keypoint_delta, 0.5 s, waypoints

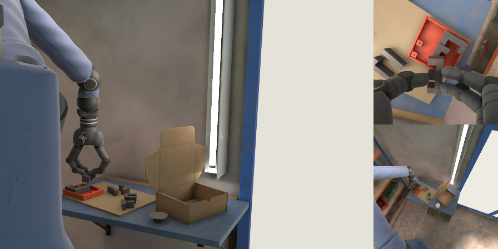R -344 443 1466, 0 100 0, -99 0 16, 19, tips 0 -23 159, 15 19 160, -15 19 160. Base. Camera 516, 1 17 99, 100 -3 0

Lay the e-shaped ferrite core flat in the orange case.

R475505477481501490518501505t500508496i500493497m500493497 B500500500
